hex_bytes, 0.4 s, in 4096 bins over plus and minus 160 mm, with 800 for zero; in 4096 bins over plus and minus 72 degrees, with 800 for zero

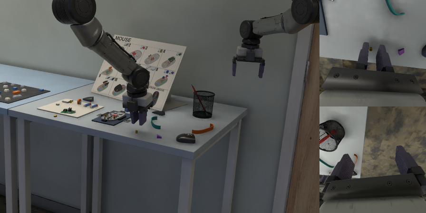R 371 345 1792, 1 100 0, 100 -1 -8, 94. L -43 493 1567, 10 97 21, 90 0 -44, 20. Base. Camera 542, 2 27 96, 100 -6 0

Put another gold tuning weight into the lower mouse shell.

8008008008008008000007EE7FC880800800800C86800800800
